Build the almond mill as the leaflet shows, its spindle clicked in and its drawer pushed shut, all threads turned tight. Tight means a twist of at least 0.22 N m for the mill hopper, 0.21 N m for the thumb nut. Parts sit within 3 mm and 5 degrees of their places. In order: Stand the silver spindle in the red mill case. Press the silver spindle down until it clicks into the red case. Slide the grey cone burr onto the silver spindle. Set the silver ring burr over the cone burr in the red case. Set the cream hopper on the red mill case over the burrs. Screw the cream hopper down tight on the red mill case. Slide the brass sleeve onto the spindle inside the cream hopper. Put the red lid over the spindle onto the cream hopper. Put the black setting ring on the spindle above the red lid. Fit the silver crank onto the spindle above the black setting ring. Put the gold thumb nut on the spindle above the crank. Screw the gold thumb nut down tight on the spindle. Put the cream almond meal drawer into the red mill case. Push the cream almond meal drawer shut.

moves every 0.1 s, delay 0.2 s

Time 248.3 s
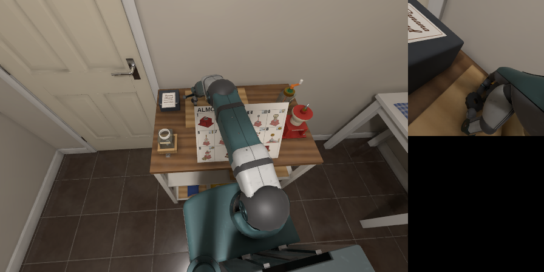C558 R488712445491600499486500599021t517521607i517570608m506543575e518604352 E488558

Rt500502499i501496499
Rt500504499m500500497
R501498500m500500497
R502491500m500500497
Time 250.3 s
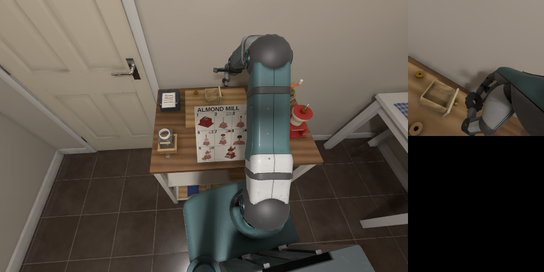C558 R537663438491600502514499599019t517522607i517570608m506544567e541559335 E488558

R542467494500507500500
R544471490500507500500
R545477486500508500500
R546484481500508500500
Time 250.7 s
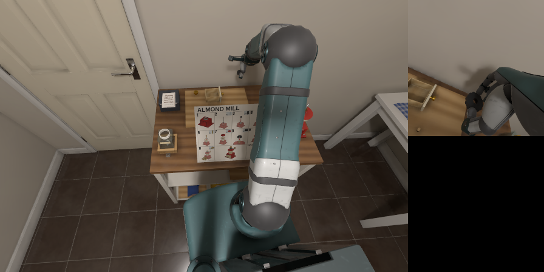C558 R555648435491600502524500597019t517522607i517570608m506544567e547552327 E488558

R547491477499508500500
R547499474499509500500
R546505472500509500500
R545507470500509500500
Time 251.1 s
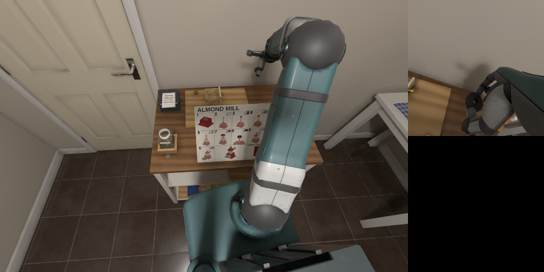C558 R575642426492600503536500593019t517522607i517570608m506544567e553547321 E488558

R545507469500509500500
R545507470500509499500
R545508470500509500500
R545508470499510500500
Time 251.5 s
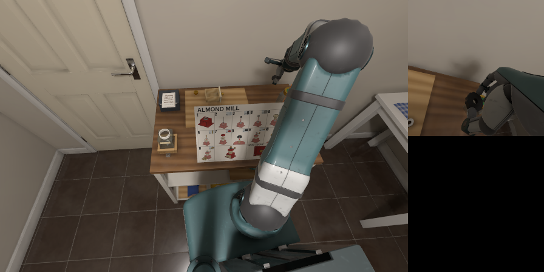C558 R593645413492600505549500587019t517522607i517570608m506544567e559545315 E488558

R544507470500510500500
R542507471500509500500
R539508474500508500500
R534509477500507500500
